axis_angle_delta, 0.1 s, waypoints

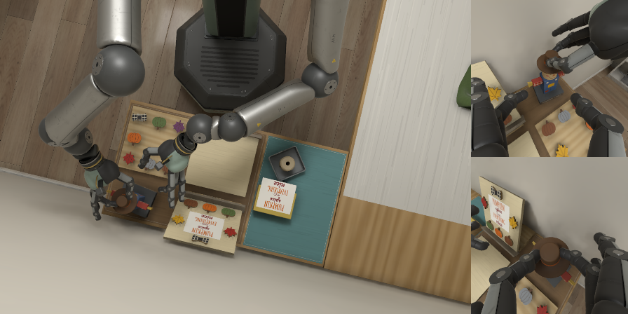R 682 -268 203, 64 35 -68, 49 -87 1, 26, tips 0 -22 144, 23 77 145, 0 22 146, -23 77 145. L 612 -182 210, 55 -60 -58, -73 -68 1, 69, tips 0 44 145, 23 -101 131, 0 -43 146, -23 -103 129. Base. Camera 615 48 1454, -6 0 -100, -6 100 1

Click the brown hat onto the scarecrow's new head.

right position: 0.0 0.0 0.0; rotation: 0.79 -0.27 -0.55 0.4; gripper: 1.1; thumb: 0.0 0.6 -0.2; index: 0.0 0.1 0.0; middle: 0.0 -1.0 -0.3; ring: 0.0 0.1 0.0
left position: -0.1 0.1 0.0; rotation: 0.82 -0.33 0.46 0.3; gripper: 6.9; thumb: 0.0 0.0 0.0; index: 0.0 -0.3 -0.3; middle: 0.0 0.0 0.0
base: 0.0 0.0 0.0
